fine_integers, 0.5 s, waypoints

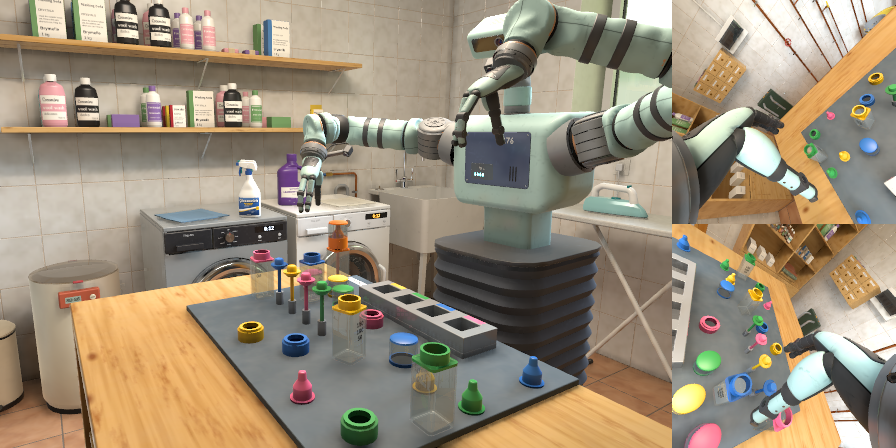R 475 -217 1105, 1 0 -100, 77 64 1, 81, tips 13 -10 103, 18 89 104, 3 90 105. L 460 249 1267, 1 1 -100, -100 0 -1, 81, tips 13 10 103, 18 -89 104, 3 -90 105. Base. Camera 1079 749 1284, -56 -80 -19, -82 57 0
47467,-21681,110461,13237,28415,124,8060,1271,-1040,10329,1782,8902,10426,341,8966,10526,45963,24947,126670,-22129,22137,-3,8060,1270,1033,10331,1783,-8904,10426,342,-8954,10525,0,0,0

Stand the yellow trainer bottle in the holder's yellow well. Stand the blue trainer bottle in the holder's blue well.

48289,-20442,110345,13236,28433,-25,8060,1258,-1031,10331,1785,8896,10429,337,8961,10529,46910,26376,125994,-22227,22216,0,8060,1270,1032,10331,1783,-8904,10426,342,-8954,10525,4664,6514,-765
